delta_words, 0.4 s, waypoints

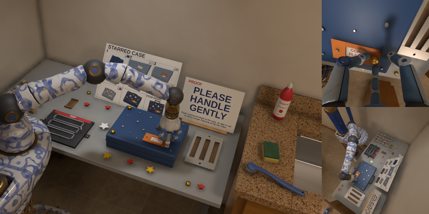R 128 1111 1132, -1 100 1, 82 1 -57, 32, tips 0 -24 147, 21 12 147, -21 12 147. Base. Camera 1215, 6 63 77, 100 -9 0

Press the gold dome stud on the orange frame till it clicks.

R right 6 up 18 near 5 open 1t500500500i500500499m500500500 B500500500
